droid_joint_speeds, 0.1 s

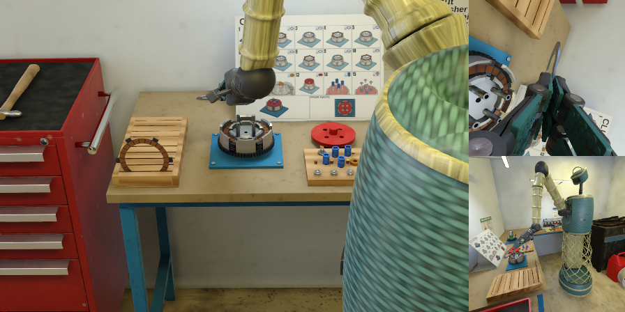R joints 141 23 -26 125 18 48 -86, 624 -658 181, 55 -65 -53, 23 -49 84, 2. Torso joints 725. Base. Camera 103 688 895, 30 -80 -53, -94 -34 -3

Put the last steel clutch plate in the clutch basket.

[-0.50, -0.10, 0.13, 0.25, 0.16, 1.23, 0.16, 1.00, -0.020, 0.000, 0.000, 0.00]
